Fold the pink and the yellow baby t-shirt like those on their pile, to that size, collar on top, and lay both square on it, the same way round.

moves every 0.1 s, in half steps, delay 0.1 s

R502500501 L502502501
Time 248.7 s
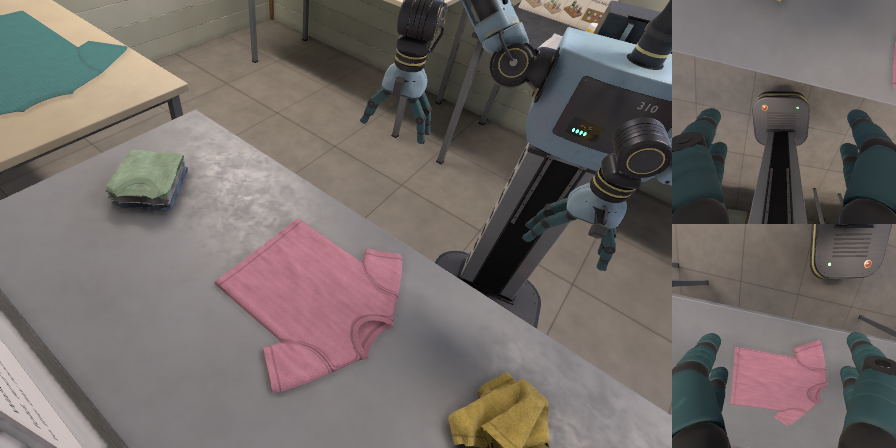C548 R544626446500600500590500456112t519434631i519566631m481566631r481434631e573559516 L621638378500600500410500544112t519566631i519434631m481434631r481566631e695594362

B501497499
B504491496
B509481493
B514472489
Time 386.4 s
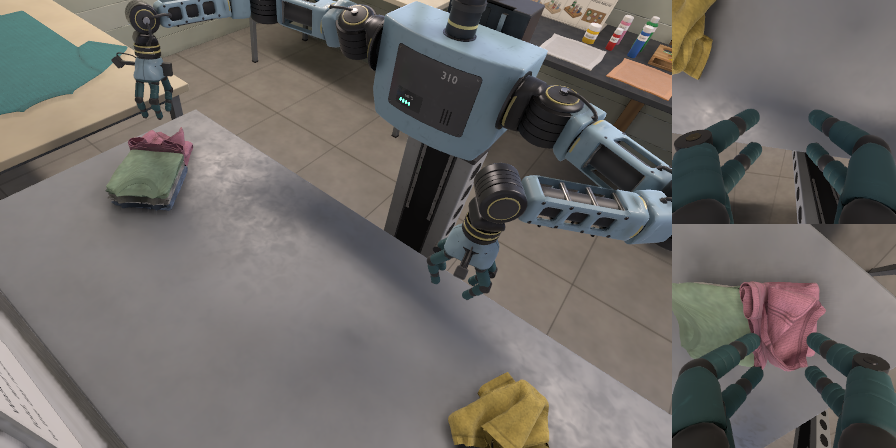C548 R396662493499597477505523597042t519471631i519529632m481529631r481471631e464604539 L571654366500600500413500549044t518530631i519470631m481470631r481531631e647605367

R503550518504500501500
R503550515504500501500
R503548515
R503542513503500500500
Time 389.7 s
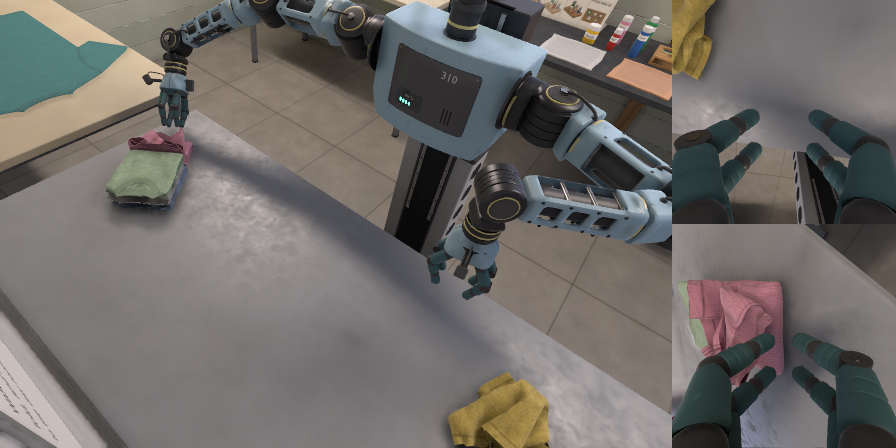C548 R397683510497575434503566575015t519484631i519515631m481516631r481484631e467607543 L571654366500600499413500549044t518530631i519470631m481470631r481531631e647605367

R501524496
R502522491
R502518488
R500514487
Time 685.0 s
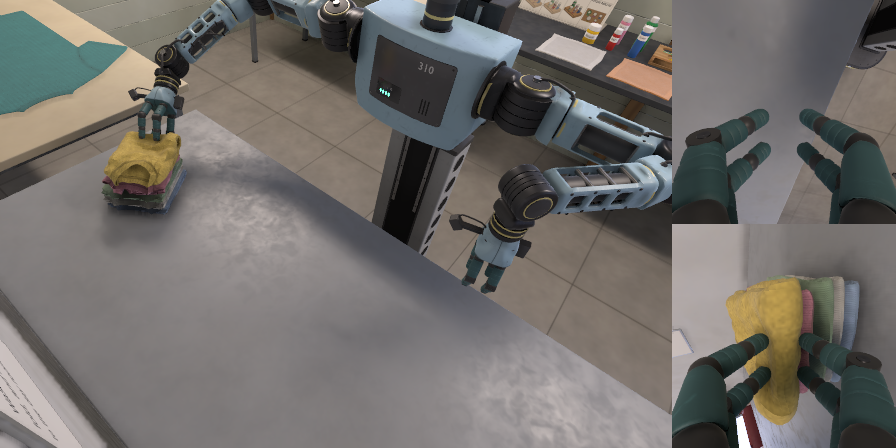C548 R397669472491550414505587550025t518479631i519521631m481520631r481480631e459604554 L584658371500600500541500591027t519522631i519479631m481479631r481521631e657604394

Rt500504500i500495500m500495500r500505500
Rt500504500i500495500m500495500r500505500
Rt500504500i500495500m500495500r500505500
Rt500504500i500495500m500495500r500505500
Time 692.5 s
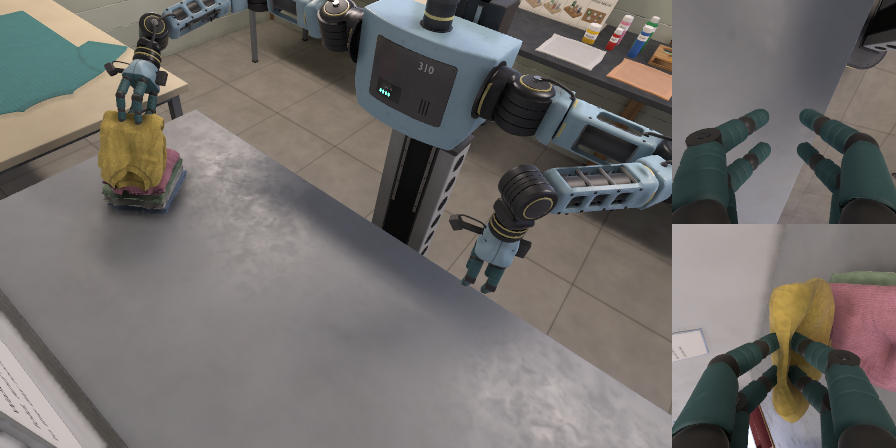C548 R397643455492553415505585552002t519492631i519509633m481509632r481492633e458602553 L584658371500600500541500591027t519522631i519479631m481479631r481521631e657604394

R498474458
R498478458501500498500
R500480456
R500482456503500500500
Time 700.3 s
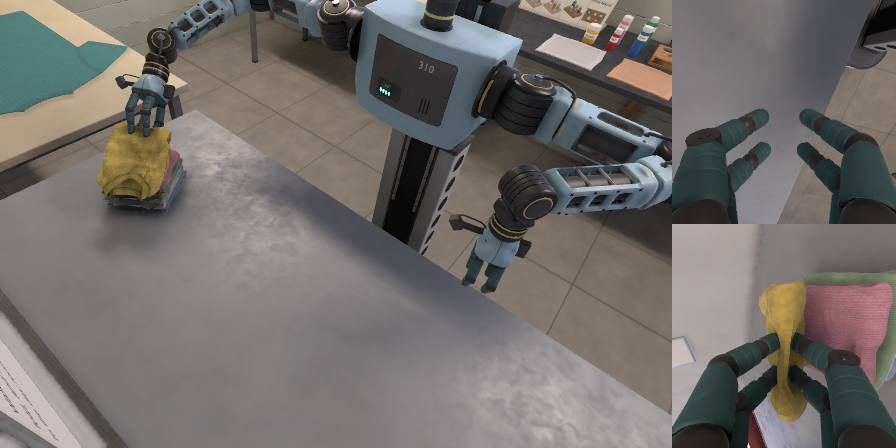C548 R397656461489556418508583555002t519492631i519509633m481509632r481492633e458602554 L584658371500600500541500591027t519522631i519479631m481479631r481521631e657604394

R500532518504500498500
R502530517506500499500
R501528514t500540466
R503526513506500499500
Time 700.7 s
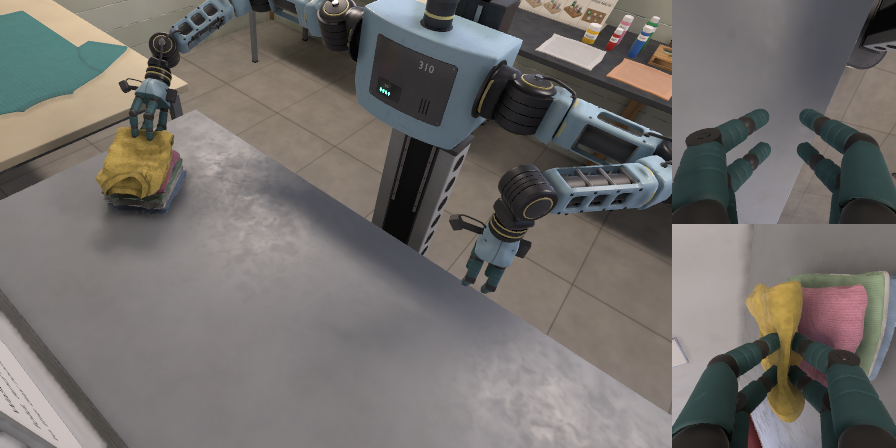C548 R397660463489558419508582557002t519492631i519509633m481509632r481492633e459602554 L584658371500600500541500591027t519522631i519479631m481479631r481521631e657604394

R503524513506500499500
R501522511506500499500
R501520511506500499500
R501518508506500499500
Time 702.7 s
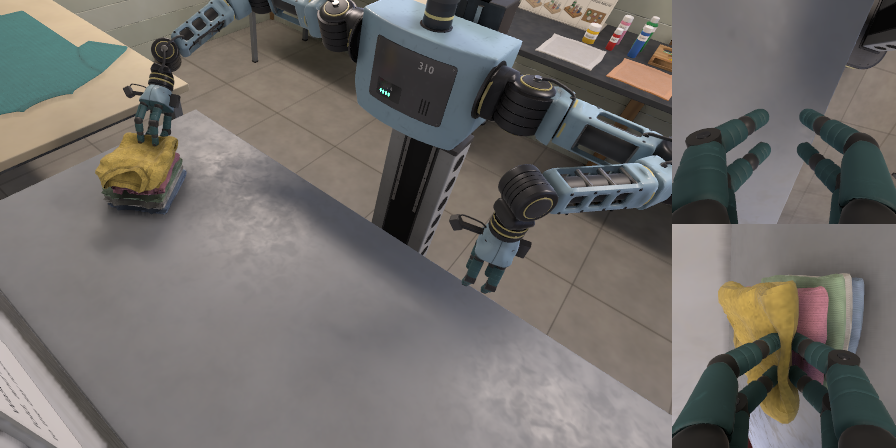C548 R398667468490563423509577563002t519492631i519509633m481509632r481492632e459603554 L584658371500600500541500591027t519522631i519479631m481479631r481521631e657604394

R502504507
hold
R502502504
R500502503
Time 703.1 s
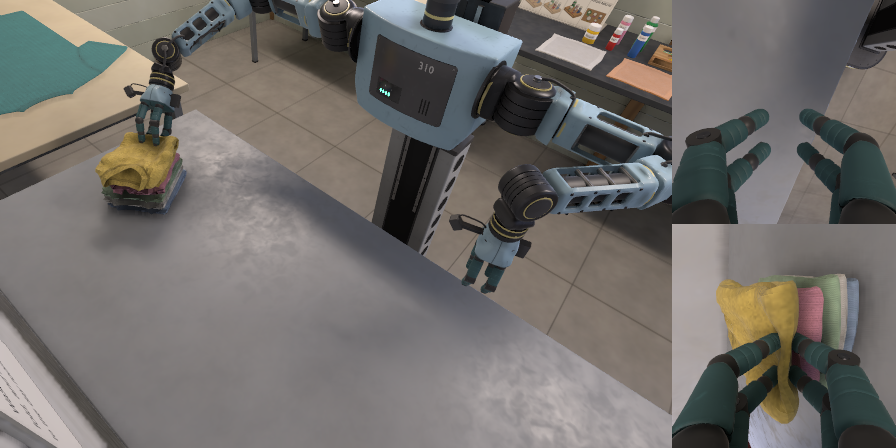C548 R398667469490564424509577564002t519492631i519509633m481509632r481492632e459603554 L584658371500600500541500591027t519522631i519479631m481479631r481521631e657604394

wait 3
Ri500447438m500448440r500551439
Rt500530478i500455458m500455459r500544459
R502500501500498500500t500502495i500482486m500483487r500517487
R502500501503498500500t500476500i500521498m500522499r500477499
Rt500471501i500530499m500529499r500470499
R500500503t500470500i500535499m500533499r500466499
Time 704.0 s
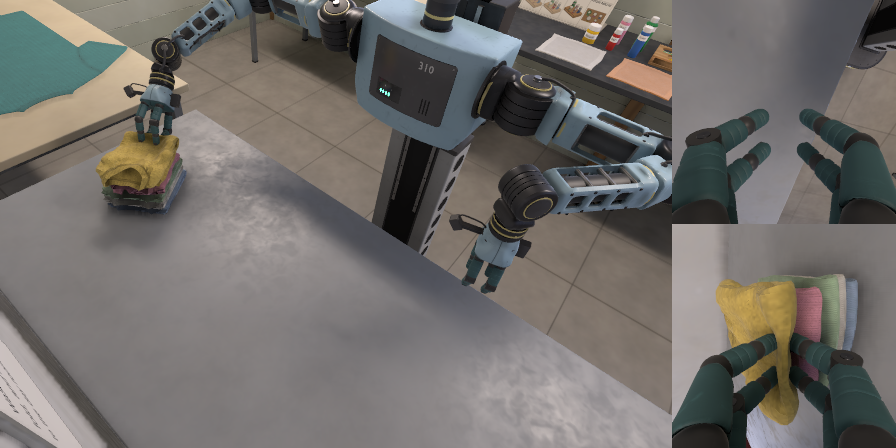C548 R398667469490564424509577564007t519486630i519509630m481511630r481490630e459603554 L584658371500600500541500591027t519522631i519479631m481479631r481521631e657604394

Rt500487499i500519499m500518499r500481499
R500498503503500500500t500498500i500506500m500505500r500494500
Rt500503501i500499501r500501501
R502498501503500500500i500498501
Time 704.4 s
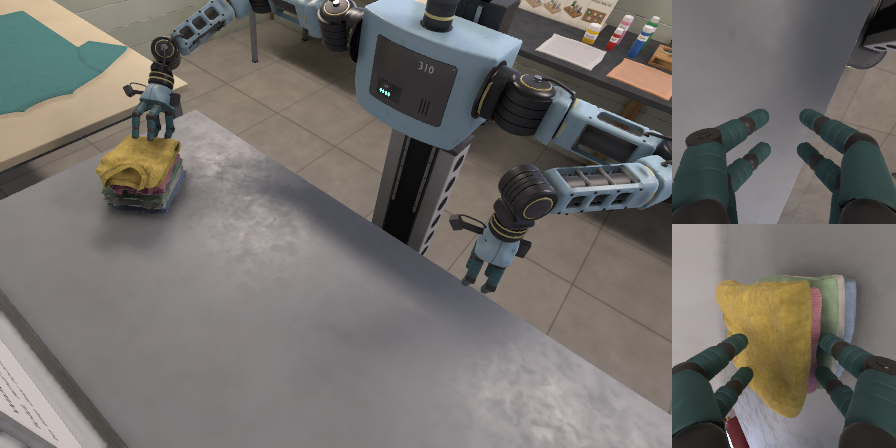C548 R398667469490565425508576565063t519460630i519539630m481539631r481461631e459603554 L584658371500600500541500591027t519522631i519479631m481479631r481521631e657604394

R502500501503500500500r500502500
R502500501503500500500t500501500
R502500501503500500500
R502498501503500500500
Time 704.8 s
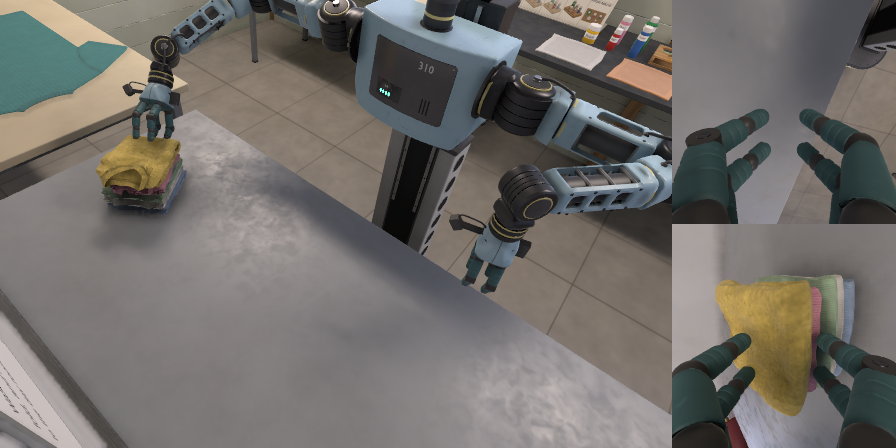C548 R398667469491567426509575566059t519462631i519537631m481538631r481463631e459603554 L584658371500600500541500591027t519522631i519479631m481479631r481521631e657604394

R502498501503500500500
R502498501503500500500
R502500501504500501500
R502500501
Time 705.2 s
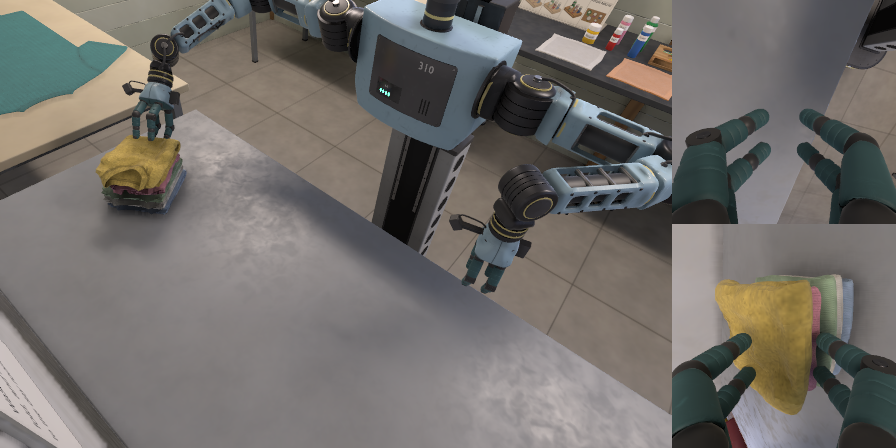C548 R398666469491568427509574567058t519463631i519537631m481537631r481463631e459603554 L584658371500600500541500591027t519522631i519479631m481479631r481521631e657604394

R502500501503500500500
R502500501503500500500
hold
R502500501
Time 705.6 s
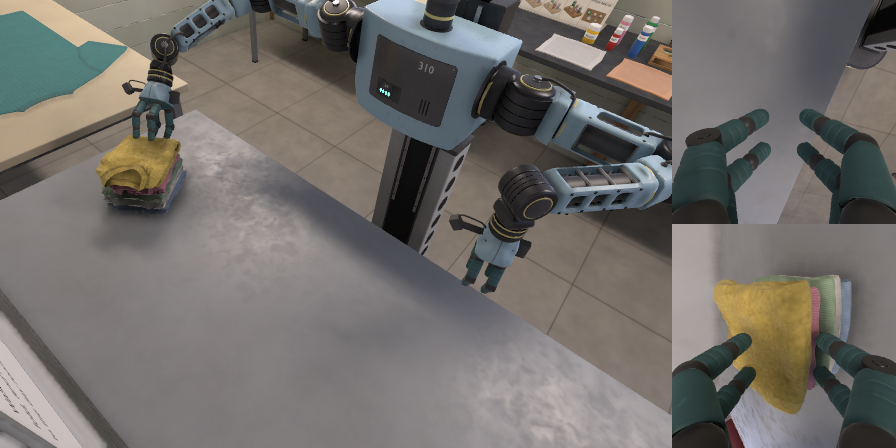C548 R398666470491569428509572568058t519463631i519537631m481537631r481463631e459603554 L584658371500600500541500591027t519522631i519479631m481479631r481521631e657604394

hold
hold
R502498504
R501496508
R501492514501500498500
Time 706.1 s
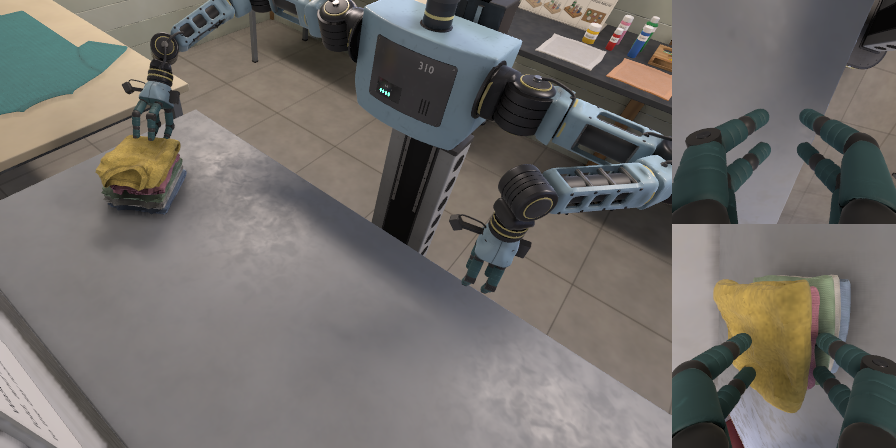C548 R398666470491569429509572569058t519463631i519537631m481537631r481463631e459603554 L584658371500600500541500591027t519522631i519479631m481479631r481521631e657604394

R502490520503500500500
R502486520
R500484518503500500500
R499480514504500498500
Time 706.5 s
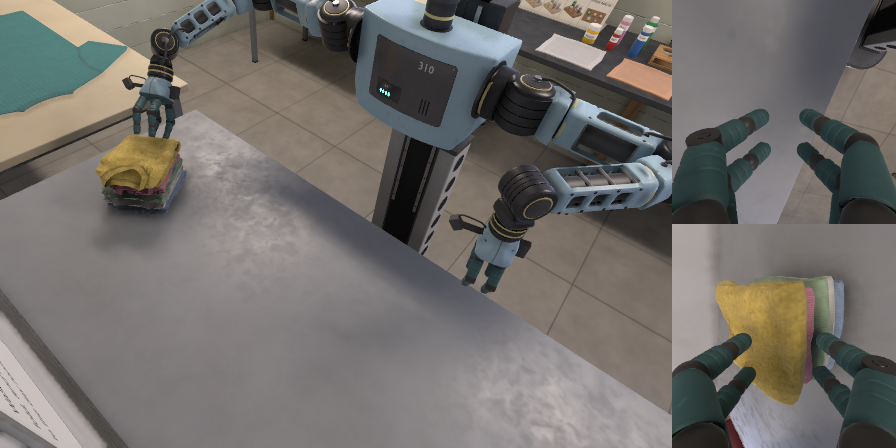C548 R398664472491570429509571570058t519463631i519537631m481537631r481463631e460602556 L584658371500600500541500591027t519522631i519479631m481479631r481521631e657604394

R497474510507500498500
R494468508510500498500
R495462506513500497500
R496458505514500499500
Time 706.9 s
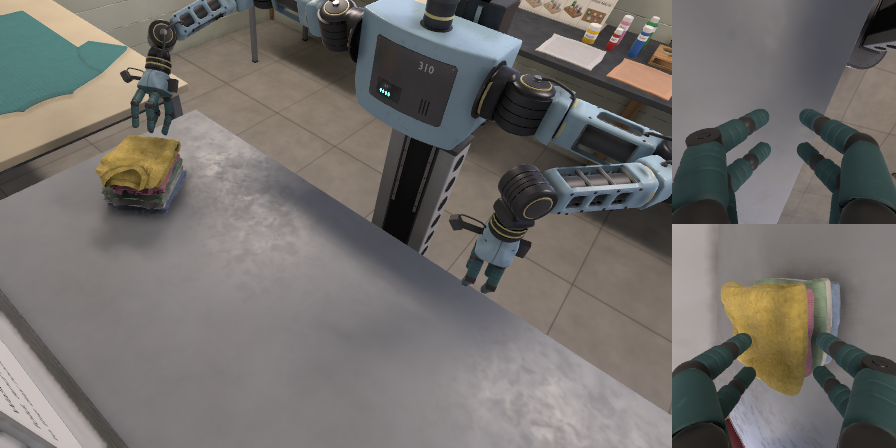C548 R397660474491573432510569572058t519463631i519537631m481537631r481463631e461601556 L584658371500600500541500591027t519522631i519479631m481479631r481521631e657604394

R497456503517498498500
R499456502517498498500
R497456500518498497500
R497460497520498498500
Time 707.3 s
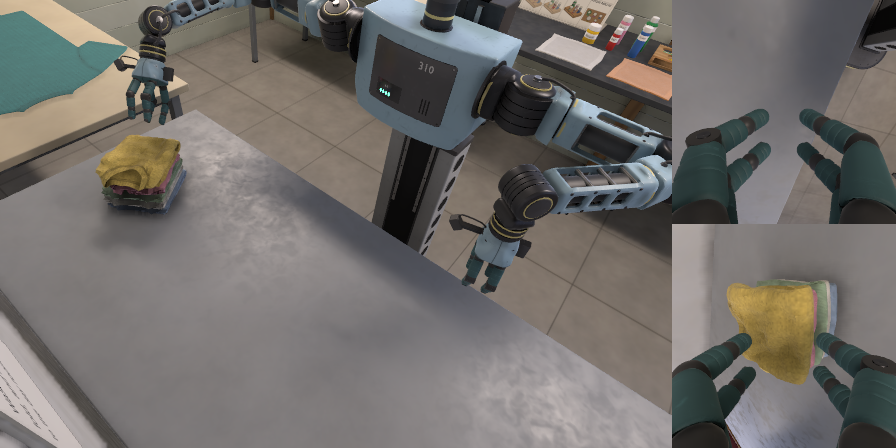C548 R397654475493578438510562578058t519463631i519537631m481537631r481463631e460600556 L584658371500600500541500591027t519522631i519479631m481479631r481521631e657604394

R497462497520498498500
R496464492520498498500
R493464489523500498500
R493464484524500496500
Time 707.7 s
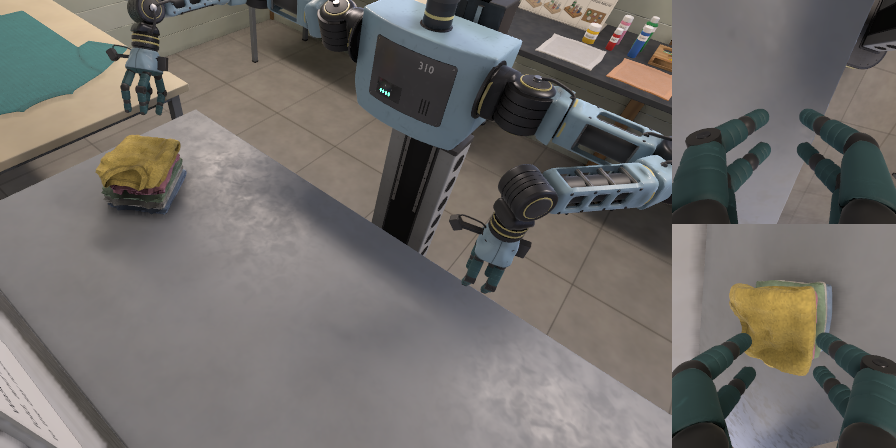C548 R396648474494584446510554584058t519463631i519537631m481537631r481463631e458601553 L584658371500600500541500591027t519522631i519479631m481479631r481521631e657604394

R491462480525500497500
R489462478525500497500
R489462476527498499500
R487464474527498499500
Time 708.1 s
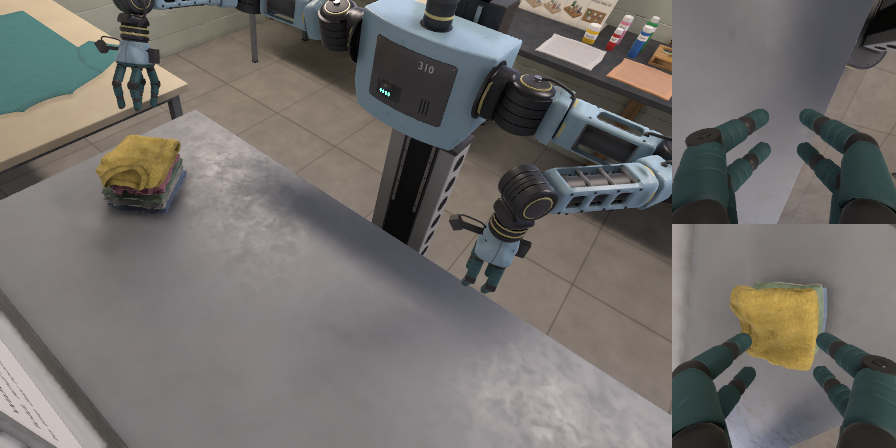C548 R395642471496591458510542590058t519463631i519537631m481537631r481463631e453603547 L584658371500600500541500591027t519522631i519479631m481479631r481521631e657604394

R487466471528498497500
R487468471525498497500
R489470473525498497500
R490474474523498498500
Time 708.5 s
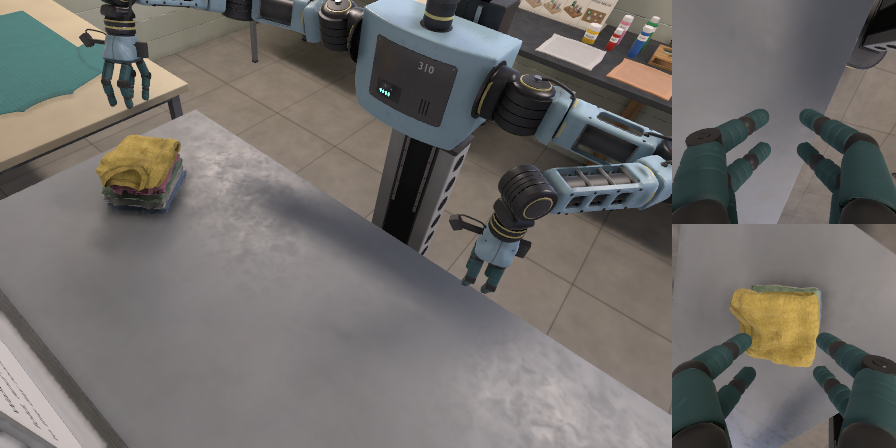C548 R393637467498596471509529595058t519463631i519537631m481537631r481463631e448604536 L584658371500600500541500591027t519522631i519479631m481479631r481521631e657604394

R489476476521498499500
R491480480518500500500
R491482482516500500500
R496486486513500500500
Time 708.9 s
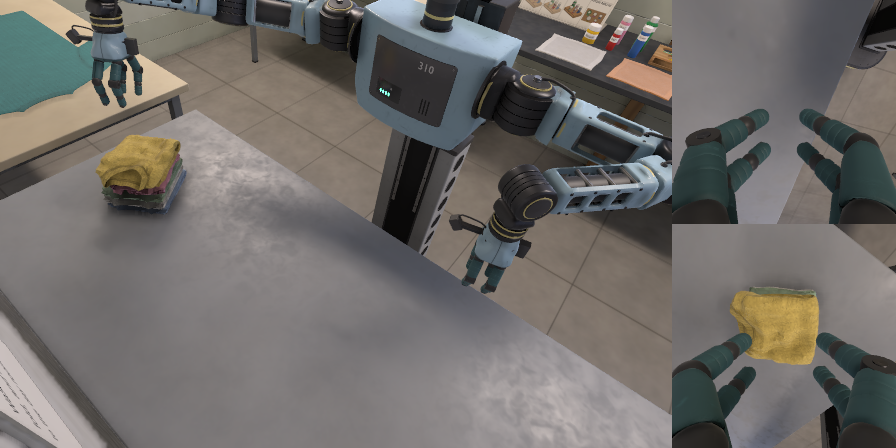C548 R391633464499598481509519598058t519463631i519537631m481537631r481463631e444603526 L584658371500600500541500591027t519522631i519479631m481479631r481521631e657604394

R498490490
R499496494506500499500
hold
hold
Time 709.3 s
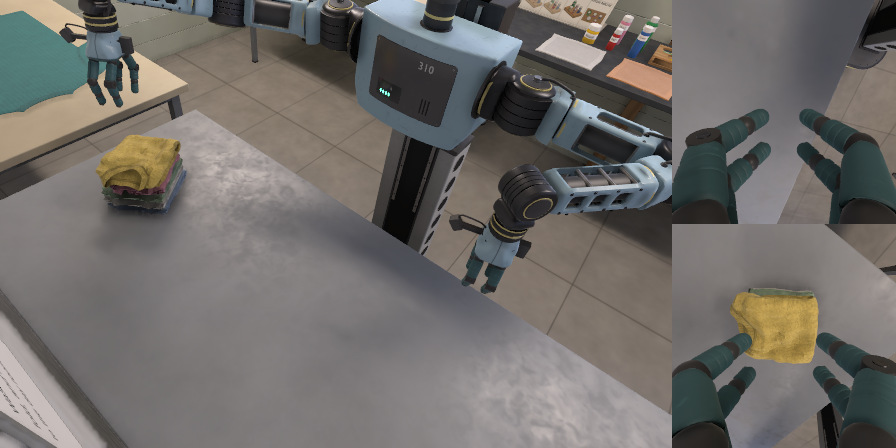C548 R390632462499599486509514599058t519463631i519537631m481537631r481463631e443602520 L584658371500600500541500591027t519522631i519479631m481479631r481521631e657604394

hold
hold
hold
hold
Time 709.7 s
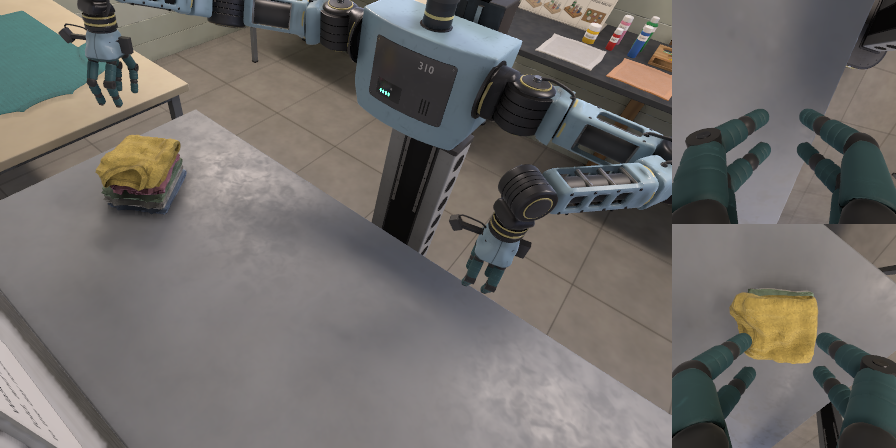C548 R390632462499599486509514599058t519463631i519537631m481537631r481463631e443602519 L584658371500600500541500591027t519522631i519479631m481479631r481521631e657604394

hold
hold
hold
hold
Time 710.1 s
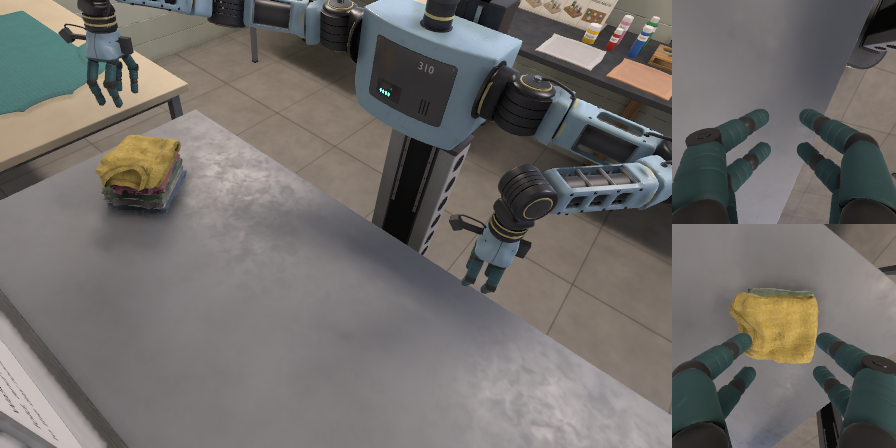C548 R390632462499599486509514599058t519463631i519537631m481537631r481463631e443602519 L584658371500600500541500591027t519522631i519479631m481479631r481521631e657604394

done
